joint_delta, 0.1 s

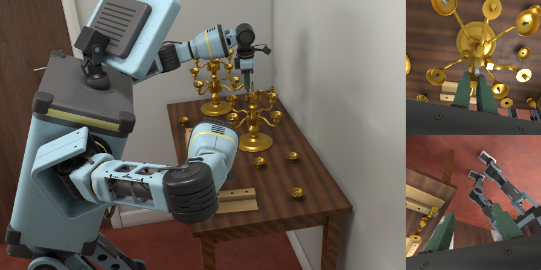R joints 132 48 -106 128 -64 73 -60, 333 -147 253, -25 20 -95, -72 -70 4, 60. L joints 109 47 -70 56 77 -102 -2, 611 467 267, 1 2 -100, -17 -99 -3, 11. Torso joints 432. Base. Camera 249 -1234 1055, 9 86 -50, 99 -14 -8

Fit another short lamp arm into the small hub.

L500499500499500500500489 B500500500
